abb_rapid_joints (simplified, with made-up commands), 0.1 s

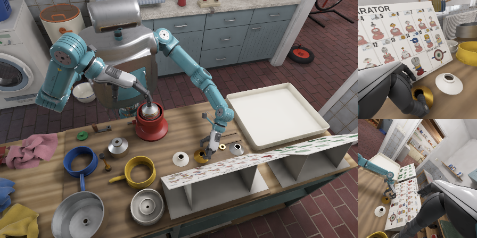R joints 114 23 -40 72 84 -99 1, 558 -121 1274, 11 13 -99, 64 75 17, 96, tips 15 -12 123, 21 106 124, 4 106 125. L joints 71 24 -45 53 83 -62 -4, 666 144 859, -21 -46 -86, -91 41 0, 27, tips 16 -18 107, 16 -76 107, 6 -43 74. Torso joints 238. Base. Camera 1018 -246 1767, -51 35 -79, 52 85 4
T_ROB_R: MoveAbsJ [113.7,23.2,-40.4,71.7,83.7,-98.6,1.0], v10, fine, tool0;
T_ROB_R: g_MoveTo 96.0;
T_ROB_R: Set_thumb [15.0,-12.0,123.1];
T_ROB_R: Set_index [21.2,105.7,124.2];
T_ROB_R: Set_middle [4.1,106.3,125.3];
T_ROB_L: MoveAbsJ [70.9,24.0,-45.5,53.2,82.8,-62.2,-4.5], v10, fine, tool0;
T_ROB_L: g_MoveTo 26.5;
T_ROB_L: Set_thumb [16.0,-18.0,106.6];
T_ROB_L: Set_index [16.3,-75.8,107.3];
T_ROB_L: Set_middle [6.5,-43.3,74.2];
Set_torso [238.0];
Set_base [0.0,0.0,0.0];

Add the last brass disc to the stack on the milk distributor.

T_ROB_R: MoveAbsJ [113.7,23.2,-40.4,71.7,83.6,-98.6,0.9], v10, fine, tool0;
T_ROB_R: Set_index [21.2,105.6,124.3];
T_ROB_L: MoveAbsJ [70.2,23.2,-45.3,51.3,82.9,-61.3,-6.3], v80, fine, tool0;
T_ROB_L: g_MoveTo 26.4;
T_ROB_L: Set_thumb [16.1,-17.5,106.7];
T_ROB_L: Set_middle [6.5,-43.3,74.3];
Set_base [-0.1,-0.1,0.0];
